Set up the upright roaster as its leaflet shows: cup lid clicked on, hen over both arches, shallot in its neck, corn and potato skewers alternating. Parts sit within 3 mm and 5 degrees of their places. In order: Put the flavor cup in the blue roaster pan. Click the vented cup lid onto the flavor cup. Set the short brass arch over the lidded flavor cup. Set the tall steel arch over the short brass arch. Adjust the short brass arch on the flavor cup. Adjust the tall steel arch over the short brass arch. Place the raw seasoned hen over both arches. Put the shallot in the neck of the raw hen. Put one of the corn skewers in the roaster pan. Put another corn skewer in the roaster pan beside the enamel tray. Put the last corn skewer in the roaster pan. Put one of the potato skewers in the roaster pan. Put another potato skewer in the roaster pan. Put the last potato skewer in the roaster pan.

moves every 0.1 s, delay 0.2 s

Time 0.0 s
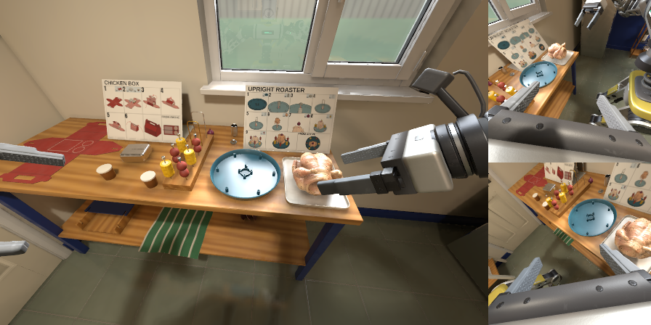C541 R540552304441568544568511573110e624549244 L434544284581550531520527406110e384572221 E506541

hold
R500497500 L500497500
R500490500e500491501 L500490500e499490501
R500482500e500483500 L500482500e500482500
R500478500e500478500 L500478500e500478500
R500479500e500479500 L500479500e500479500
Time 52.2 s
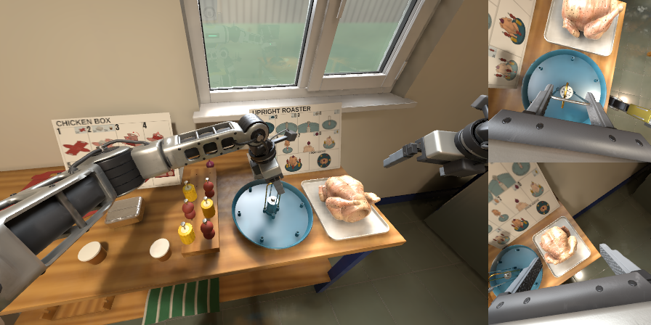C541 R604569325512587548597500475110e627544237 L526599339540592506515500401061e438555307 E506541

hold
L500502501
L500504501
L500506500
L500506500
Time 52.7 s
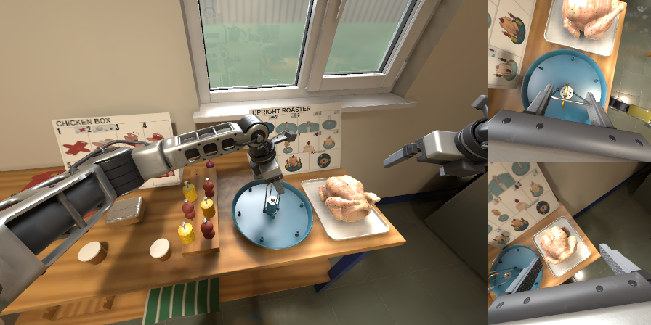C541 R604569325512587548597500475110e627544237 L526600339540592506515500401061e438555307 E506541

L500505500
L500505500
L500506500
L499506500499499501500
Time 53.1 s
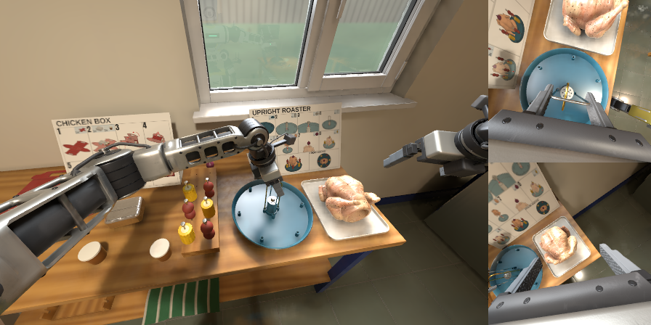C541 R604569325512587548597500475110e627544237 L526603339540592506515500401061e439556307 E506541

L499506500
L498506500500500501500
L498505500
L498505500500500502500
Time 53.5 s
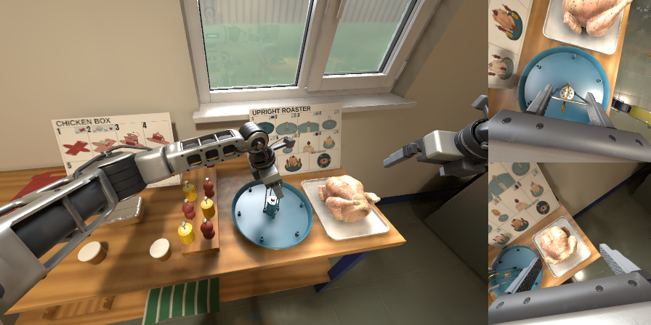C541 R604569325512587548597500475110e627544237 L526605339539592506515500401061e439557307 E506541

L499506500
L499504500
L499502500500500500500
L499502501500500499500
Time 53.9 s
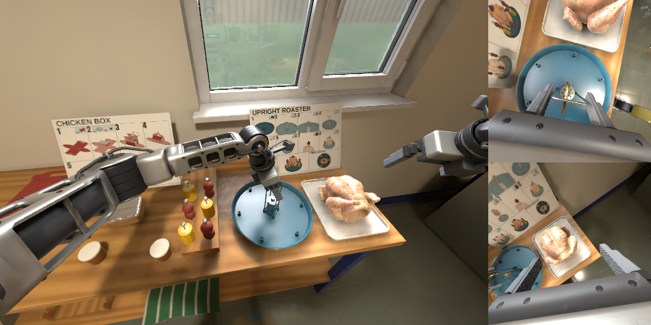C541 R604569325512587548597500475110e627544237 L526607339538592506515500401061e439558306 E506541

L500502501
hold
hold
L500500500
hold
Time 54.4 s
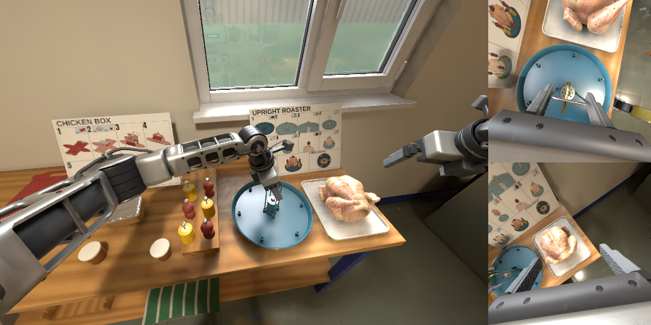C541 R604569325512587548597500475110e627544237 L526607339539592506515500401061e439558306 E506541

hold
hold
L500500500500500500523
hold
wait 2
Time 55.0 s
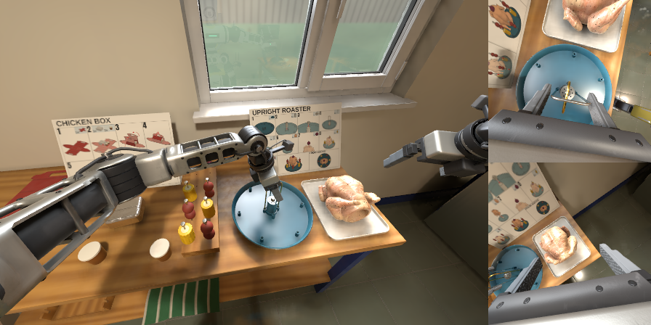C541 R604569325512587548597500475110e627544237 L526607339539592505515499401084e439558306 E506541

L499498500
L496489499
L491479499
L487471498
L486468498
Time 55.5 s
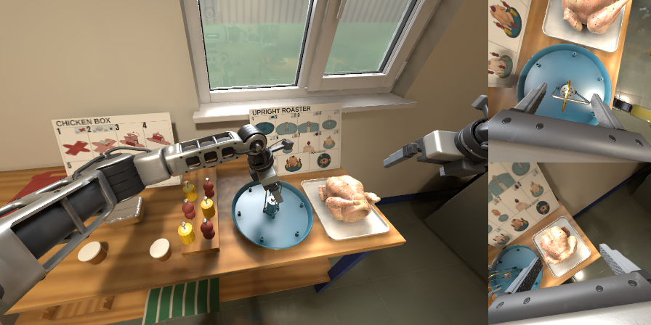C541 R604569325512587548597500475110e627544237 L524604338539592505515499401084e436556307 E506541

L489474498500500499500
L493482499
L496492500
hold
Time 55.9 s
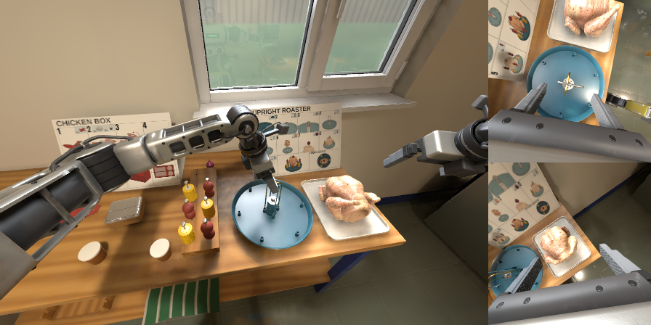C541 R604569325512587548597500475110e627544237 L519592338540591506515500401084e431551308 E506541

L500500500
hold
L500498500500499500492
L501489500500498500500
L501482501500495501500
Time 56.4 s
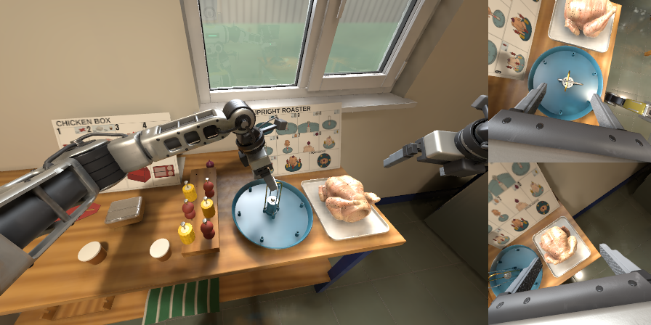C541 R604569325512587548597500475110e627544237 L519590338540591506515500401084e431551308 E506541

L502486501500490501500
L503494501499485500500
L503500501499483500500
L503501502499482501500
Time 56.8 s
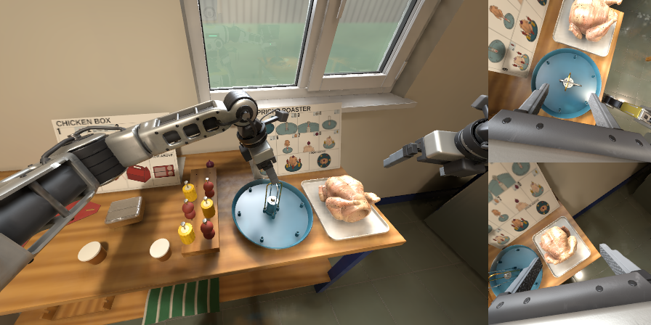C541 R604569325512587548597500475110e627544237 L519585338538592510527500404076e432548309 E506541

L503501502499482501500
L503501502500482500500
L503501501500482500500
L502502501499482501500
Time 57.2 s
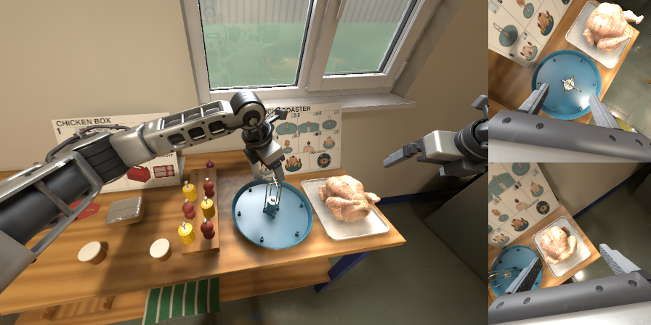C541 R604569325512587548597500475110e627544237 L521585339534592519552498415076e434548309 E506541

L502502502499482501500
L502501502500482501500
L501501501500482501500
L502501501499482500500
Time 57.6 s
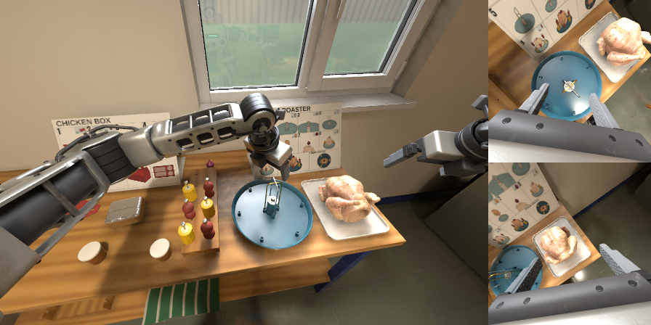C541 R604569325512587548597500475110e627544237 L522586340526593527574498433076e439548309 E506541

L502501501499482500500
L502501500499482501500
L502501501500482501500
L502502501500482500500
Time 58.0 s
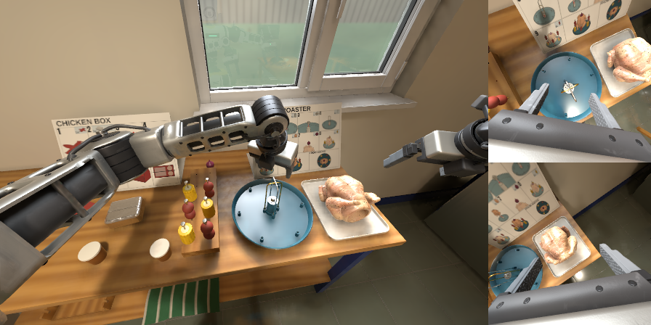C541 R604569325512587548597500475110e627544237 L522586340517593532590498456076e444548310 E506541

L502502500499482500500
L501502500499482501500
L502501500499483501500
L502502500500483501500
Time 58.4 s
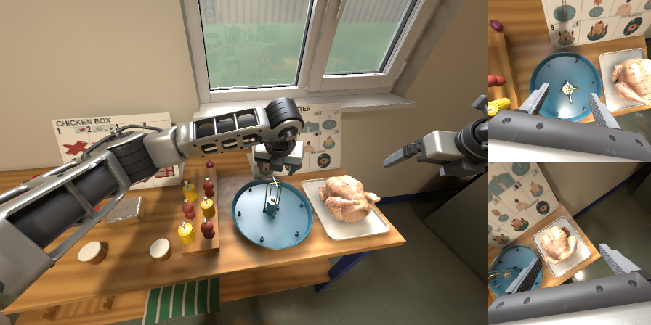C541 R604569325512587548597500475110e627544237 L523587340507594534598499483076e450548309 E506541

L502505500500484500500
L502508500499486500500
L501512500499491500500
L500513500500496501500
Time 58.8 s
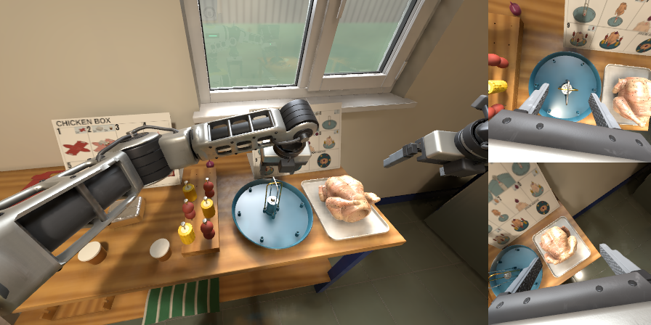C541 R604569325512587548597500475110e627544237 L524589340498594534600499508076e456548309 E506541

L500508500
L501503500500499500500
hold
L500500500
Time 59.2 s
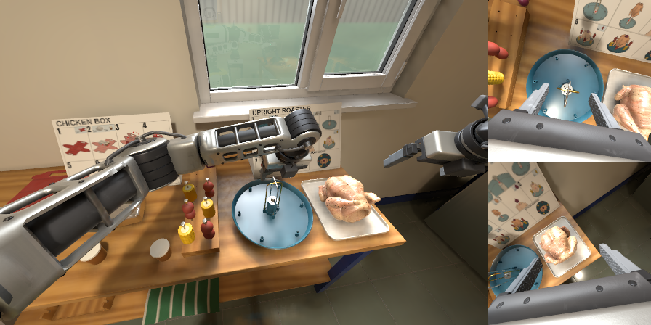C541 R604569325512587548597500475110e627544237 L524593340495594534599500515076e457550308 E506541

L499502500
L499510501498501499500
L500519502497501499500
L500523502497500500500
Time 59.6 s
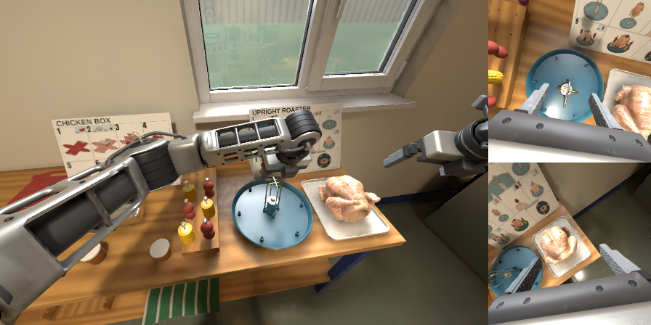C541 R604569325512587548597500475110e627544237 L524595340495595532599500515076e457551308 E506541

L500522501497500500500
L500520501
L500519501
L500517501
